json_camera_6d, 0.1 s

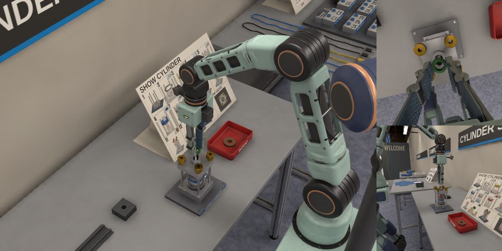R 24 62 1526, 1 74 68, 57 -56 60, 27. Camera 1289, -1 -74 -67
{"arm": {"position": [0.024, 0.062, 1.526], "rotation": [-0.819, -0.379, 0.431, 0.574, -0.559, 0.598], "gripper": 0.027}}

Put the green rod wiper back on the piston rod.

{"arm": {"position": [0.024, 0.065, 1.529], "rotation": [-0.819, -0.379, 0.431, 0.574, -0.559, 0.599], "gripper": 0.019}}
